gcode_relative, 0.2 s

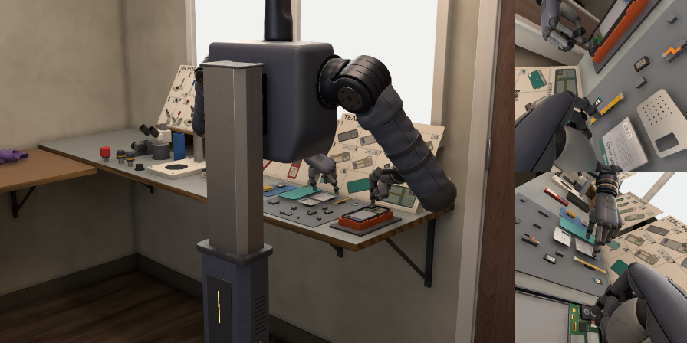R 526 11 877, 13 29 -95, 39 86 32, 0, tips 21 44 80, 18 48 125, 6 43 74, -10 40 66, -22 39 60. L 567 227 865, 32 1 -95, -7 100 -1, 48, tips 15 -4 125, 15 -90 126, 6 -44 74, -10 -40 66, -22 -39 59. Base. Camera -1154 -1012 1479, 72 65 -25, 67 -75 -1

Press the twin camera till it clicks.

T2 G91 G1 X1.0 Y7.0 Z-2.7 A-0.1 B-0.4 C-2.5 S49.1
